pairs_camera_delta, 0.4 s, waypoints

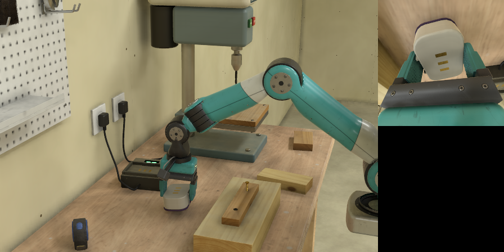R -31 188 1574, -3 94 33, -97 -10 20, 73. Camera 741, 0 -95 -32

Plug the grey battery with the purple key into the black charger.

position x=+33 y=+1 z=+6 rotation rx=-0.2 ry=+1.2 rz=-1.4 grip=-10
